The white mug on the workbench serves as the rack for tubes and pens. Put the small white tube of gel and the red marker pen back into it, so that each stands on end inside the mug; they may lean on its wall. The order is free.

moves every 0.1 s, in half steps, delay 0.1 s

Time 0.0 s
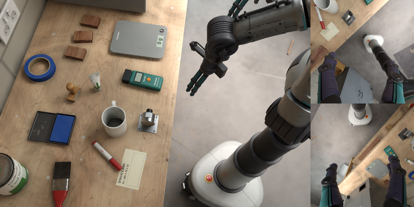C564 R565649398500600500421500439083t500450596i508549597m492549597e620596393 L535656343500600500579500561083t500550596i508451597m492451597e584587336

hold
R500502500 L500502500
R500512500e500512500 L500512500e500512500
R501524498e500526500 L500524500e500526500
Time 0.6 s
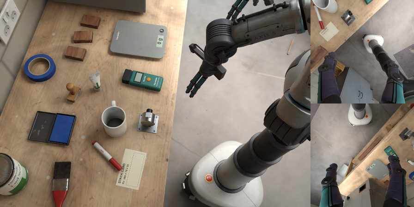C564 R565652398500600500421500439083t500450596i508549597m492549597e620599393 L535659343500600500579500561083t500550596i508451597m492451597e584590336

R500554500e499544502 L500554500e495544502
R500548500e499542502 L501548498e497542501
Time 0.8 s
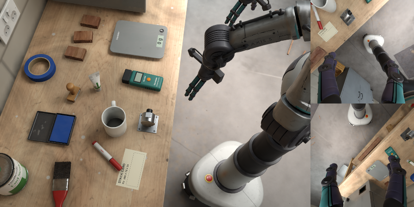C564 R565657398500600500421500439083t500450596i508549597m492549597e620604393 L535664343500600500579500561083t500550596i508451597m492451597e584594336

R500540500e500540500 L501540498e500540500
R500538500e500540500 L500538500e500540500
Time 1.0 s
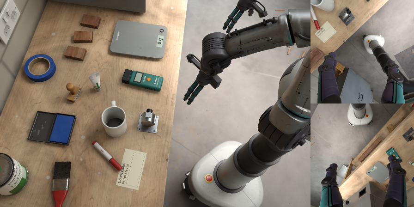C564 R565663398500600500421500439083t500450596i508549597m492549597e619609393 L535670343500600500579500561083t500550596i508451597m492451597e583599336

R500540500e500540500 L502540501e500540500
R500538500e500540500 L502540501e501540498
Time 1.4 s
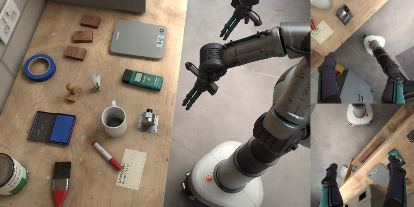C564 R565671398500600500421500439083t500450596i508549597m492549597e619617393 L535678343500600500579500561083t500550596i508451597m492451597e583608336

R500540500e500540500 L501540498e500540500
R500538500e500540500 L500538500e500540500
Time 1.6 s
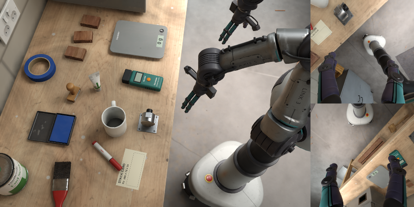C564 R565676398500600500421500439083t500450596i508549597m492549597e620622393 L535683343500600500579500561083t500550596i508451597m492451597e583612336

R500538500e500540500 L500536500e500540500
R500538500e500540500 L500538500e500540500
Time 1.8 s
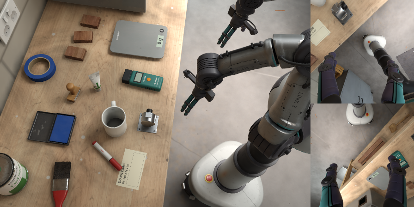C564 R565680398500600500421500439083t500450596i508549597m492549597e620626393 L535687343500600500579500561083t500550596i508451597m492451597e583617336

R500538500e500540500 L500540500e500540500
R500540500e500540500 L500540500e500540500
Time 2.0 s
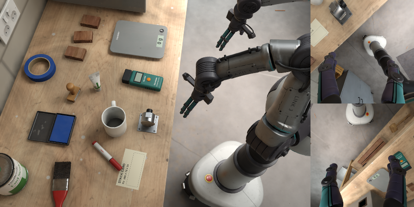C564 R565685398500600500421500439083t500450596i508549597m492549597e620630393 L535691343500600500579500561083t500550596i508451597m492451597e583621336

R500536500e501540498 L500536500e503540499
R501526498e501538496 L500526500e508540496
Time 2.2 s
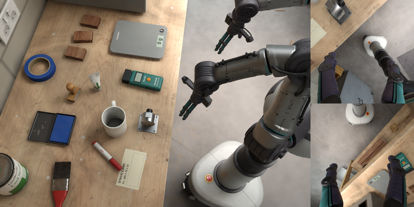C564 R565689398500600500421500439083t500450596i508549597m492549597e619635393 L535696343500600500579500561083t500550596i508451597m492451597e583625336

R501514498e503524499 L501514498e507526498
Le502508501
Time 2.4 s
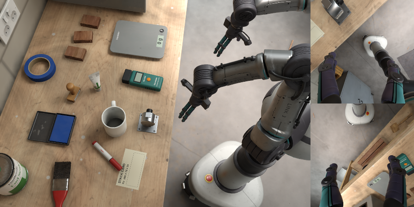C564 R565692398500600500421500439083t500450596i508549597m492549597e620639392 L535699343500600500579500561083t500550596i508451597m492451597e584630336

L500500500
hold
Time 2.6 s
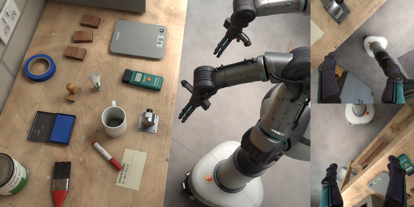C564 R565693398500600500421500439083t500450596i508549597m492549597e620640393 L535700342500600500579500561083t500550596i508451597m492451597e584631336

hold
hold
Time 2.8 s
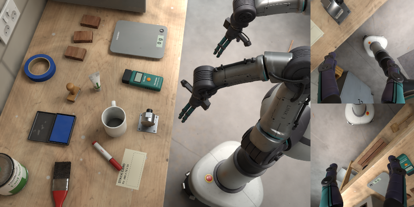C564 R565693398500600500421500439083t500450596i508549597m492549597e620640393 L535700343500600500579500561083t500550596i508451597m492451597e584631336

L489502507502496505500t500496500i500504500m500504500e489496494
L474502514506492508500t500493500i500507500m500507500e479494493
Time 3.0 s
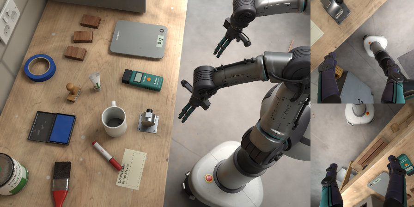C564 R565693398500600500421500439083t500450596i508549597m492549597e620640393 L535700343500600500579500561083t500550596i508451597m492451597e584631336

R500500500 L464504519507490511500t500490500i500510500m500510500e475498500
L456504523507488515500t500489500i500510500m500510500
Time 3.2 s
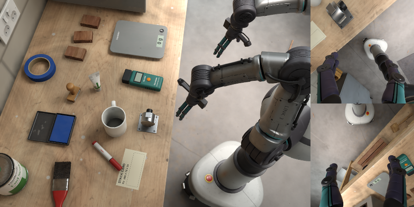C564 R565693398500600500421500439083t500450596i508549597m492549597e620640393 L532700345496600502577501564078t500545596i508456597m492456597e582630335

L443506529510484519500t500491500i500511500m500511500
L433506534514480522500t500492500i500511500m500511500
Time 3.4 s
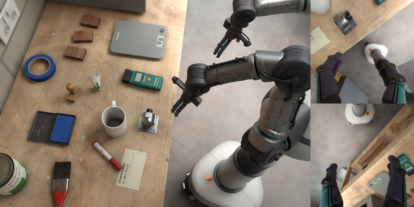C564 R565693398500600500421500439083t500450596i508549597m492549597e620640393 L526700347490599505574504568065t500539596i508462597m492462597e579630336

L425508537515478524500i500511500m500511500
L425508539514478526500t500495500i500510500m500510500
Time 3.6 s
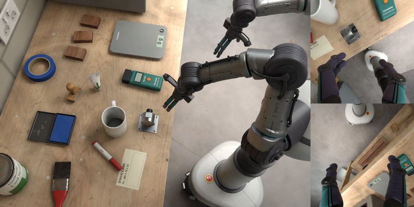C564 R565693398500600500421500439083t500450596i508549597m492549597e620640393 L518701351481598509567506574054t500534596i508468597m492468597e575631338

L425508539514478526500t500494500i500505500m500505500
L425508539514476526500t500493500i500504500m500504500
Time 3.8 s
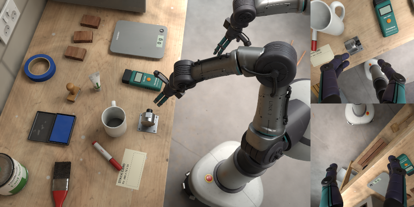C564 R565693398500600500421500439083t500450596i508549597m492549597e620640393 L510702356471595512560509579046t500532596i508474597m492474597e571633341

L423508539514476526500t500500499i500503500m500503500
L422508541514478526500t500487498i500514497m500514497
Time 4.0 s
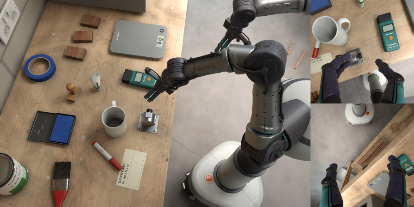C564 R565693398500600500421500439083t500450596i508549597m492549597e620640393 L501703360461591514552510585041t500528596i508475597m492475597e566636344

L424508541514478526500t500502500i500501500m500501500
L425508539514478526500t500499500i500498500m500498500
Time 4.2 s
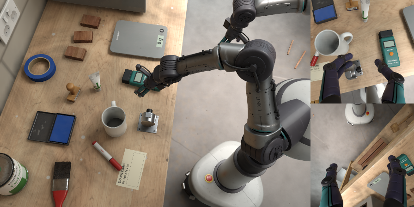C564 R565693398500600500421500439083t500450596i508549597m492549597e620640393 L492704364451586514544510589031t500524596i508481596m492481596e562639347

L425508539514478526500t500501500i500495501m500495501
L425510539515478524500i500497500m500497500
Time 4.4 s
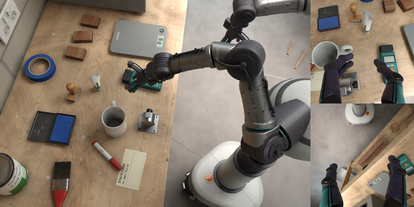C564 R565693398500600500421500439083t500450596i508549597m492549597e620640393 L484705369442580514535509593036t500526596i508479597m492479597e558644351

L425510539515478524500
L427508538514478526500i500499500m500499500
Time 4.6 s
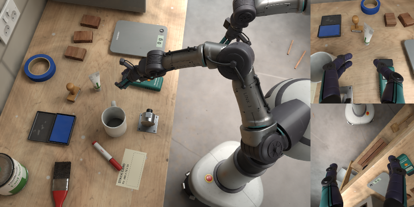C564 R565693398500600500421500439083t500450596i508549597m492549597e620640393 L475706373434574513526507596035t500525596i508478597m492478597e555651355

L439506534512482521500
L452504528509486516500
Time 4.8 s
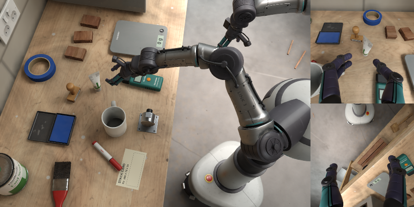C564 R565693398500600500421500439083t500450596i508549597m492549597e620640393 L467707377426566511518504598036t500524596i508477597m492477597e551659359

L461504520508490513500
L471504515507492511500
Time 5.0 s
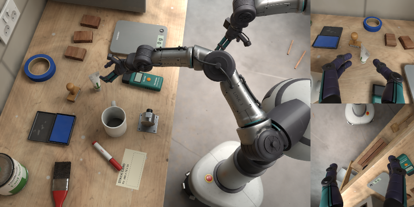C564 R565693398500600500421500439083t500450596i508549597m492549597e620640393 L462707379422562509513502599036t500524596i508477597m492477597e549667361

L484502509
L495500502501498503500
